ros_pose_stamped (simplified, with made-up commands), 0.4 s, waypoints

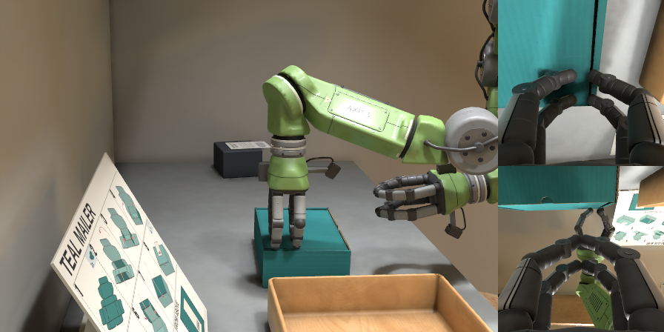R 405 29 139, 98 -4 -17, 4 100 0, 0, tips 19 -6 146, 18 7 146, -18 7 145, -18 -7 145. L 583 58 83, 1 6 -100, 5 100 6, 12, tips 18 15 144, 18 -13 144, -18 -13 144, -18 16 145. Base. Camera 767 1185 517, -10 -96 -26, -99 10 2
right_pose: {position: {x: 0.4048, y: 0.0285, z: 0.1385}, orientation: {x: 0.017, y: 0.765, z: -0.014, w: 0.643}}
right_gripper: {position: 0.0000}
right_thumb: {thumb_x: 0.0188, thumb_y: -0.0061, thumb_z: 0.1457}
right_index: {index_x: 0.0184, index_y: 0.0067, index_z: 0.1461}
right_middle: {middle_x: -0.0184, middle_y: 0.0065, middle_z: 0.1454}
right_ring: {ring_x: -0.0184, ring_y: -0.0066, ring_z: 0.1454}
left_pose: {position: {x: 0.5833, y: 0.0584, z: 0.0829}, orientation: {x: 0.024, y: 0.999, z: 0.030, w: 0.004}}
left_gripper: {position: 0.0123}
left_thumb: {thumb_x: 0.0184, thumb_y: 0.0153, thumb_z: 0.1445}
left_index: {index_x: 0.0184, index_y: -0.0130, index_z: 0.1440}
left_middle: {middle_x: -0.0184, middle_y: -0.0129, middle_z: 0.1438}
left_ring: {ring_x: -0.0184, ring_y: 0.0163, ring_z: 0.1452}
base: {forward: 0.0000, left: 0.0000, turn_left: 0.000}

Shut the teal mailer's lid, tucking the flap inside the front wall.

right_pose: {position: {x: 0.4058, y: 0.0290, z: 0.1381}, orientation: {x: 0.017, y: 0.765, z: -0.015, w: 0.644}}
right_thumb: {thumb_x: 0.0188, thumb_y: -0.0084, thumb_z: 0.1452}
right_index: {index_x: 0.0184, index_y: 0.0092, index_z: 0.1458}
right_middle: {middle_x: -0.0184, middle_y: 0.0091, middle_z: 0.1454}
right_ring: {ring_x: -0.0184, ring_y: -0.0091, ring_z: 0.1455}
left_pose: {position: {x: 0.5815, y: 0.0591, z: 0.0744}, orientation: {x: 0.023, y: 0.999, z: 0.032, w: 0.002}}
left_gripper: {position: 0.0243}
left_thumb: {thumb_x: 0.0184, thumb_y: 0.0198, thumb_z: 0.1463}
left_index: {index_x: 0.0184, index_y: -0.0200, index_z: 0.1460}
left_middle: {middle_x: -0.0184, middle_y: -0.0201, middle_z: 0.1462}
left_ring: {ring_x: -0.0184, ring_y: 0.0193, ring_z: 0.1462}
base: {forward: 0.0001, left: 0.0000, turn_left: 0.000}
